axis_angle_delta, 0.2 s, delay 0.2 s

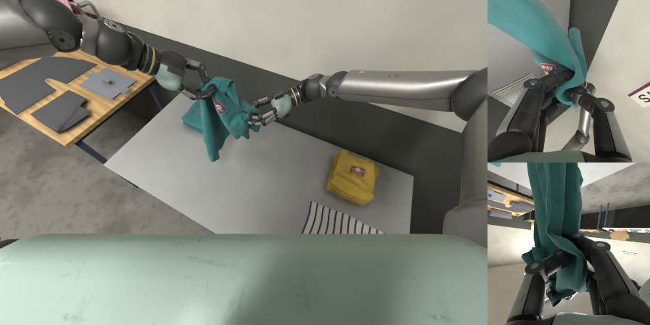R 577 -23 1177, -17 90 -40, -95 -27 -19, 0, tips 0 2 140, 23 -5 141, 0 15 149, -23 -6 142. L 575 108 1302, 31 -68 -66, 67 -34 66, 1, tips 0 2 141, 23 -2 145, 0 -16 149, -23 2 142. Base. Head 0 60. Camera 123 1 1645, 49 0 -87, 0 -100 0

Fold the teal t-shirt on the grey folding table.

right position: 1.4 -1.5 2.5; rotation: -0.65 -0.68 -0.33 11.5; thumb: 0.0 1.2 -0.7; index: 0.0 0.0 0.1; middle: 0.0 -2.2 -0.9; ring: 0.0 0.0 0.0
left position: 0.0 1.3 0.1; rotation: 0.26 -0.05 0.96 13.6; gripper: 0.0; thumb: 0.0 -1.5 -0.9; index: 0.0 0.7 -0.4; middle: 0.0 2.1 -0.8; ring: 0.0 0.2 0.0
base: 0.0 0.0 0.0
head: 0.1 -0.1
